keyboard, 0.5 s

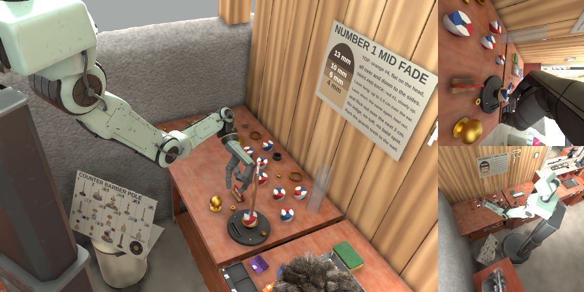R 107 954 914, -28 69 -66, 92 0 -38, 14, tips 19 33 148, 20 80 150, 8 52 89, -13 48 80. Base. Camera 1836, 3 64 77, 100 -5 0

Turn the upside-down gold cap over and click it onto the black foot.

> f45
